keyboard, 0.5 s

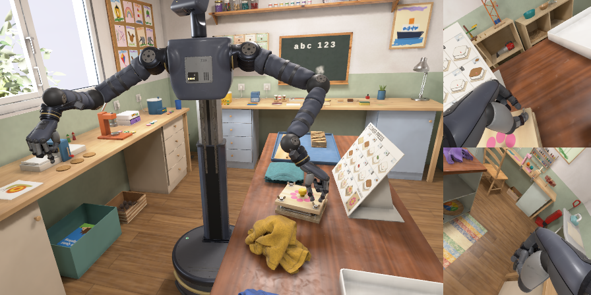R -599 334 883, -1 100 0, -11 0 -99, 0, tips 21 44 80, 17 48 125, 6 43 74, -10 40 66, -22 39 60. L 324 534 895, -6 98 -20, -96 0 29, 4, tips 15 -33 125, 15 -60 126, 7 -44 74, -10 -40 66, -21 -39 59. Base. Camera 629, -2 34 94, 100 5 0

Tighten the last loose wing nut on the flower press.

L> d1 f21 w1 e2 x3 thumb 0 -2 0 index 1 3 -1 ring 0 0 1
